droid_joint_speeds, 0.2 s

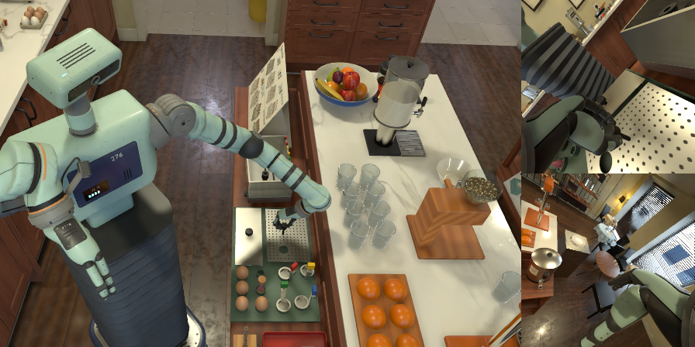R joints 130 70 -82 93 -113 110 -163, 432 -181 736, 0 0 -100, 100 0 0, 81, tips 13 -10 103, 18 89 104, 3 90 105. L joints 11 50 -14 54 120 -124 -106, 262 499 74, 0 0 -100, 65 76 0, 15, tips 13 -25 104, 18 -53 105, 3 -53 105. Torso joints 439. Base. Camera 880 -260 1420, -47 47 -74, 66 75 5

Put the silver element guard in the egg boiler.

[0.00, -0.01, 0.00, -0.01, 0.00, 0.00, 0.00, 0.00, 0.000, 0.000, 0.000, 0.000, 0.000, 0.000, 0.000, 0.000, 0.000, 0.01, 0.00, 0.00, -0.01, 0.00, 0.00, -0.01, 1.00, 0.001, -0.006, 0.001, 0.000, 0.000, 0.000, 0.001, 0.006, 0.000, 0.000, 0.000, 0.000, 0.00]
